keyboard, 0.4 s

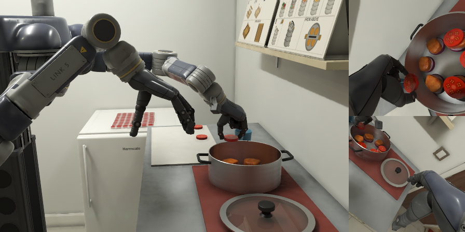R -34 219 737, 0 100 0, 98 0 22, 96, tips 15 -12 123, 21 106 124, 4 106 125, -13 107 122, -28 104 102. L 180 359 1115, -5 94 35, -99 -1 -11, 28, tips 15 -16 124, 15 -75 125, 6 -44 69, -10 -41 61, -22 -40 55. Base. Camera 490, -1 25 97, 100 2 0

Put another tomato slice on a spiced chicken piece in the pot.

L> d3 f1 s19 x15
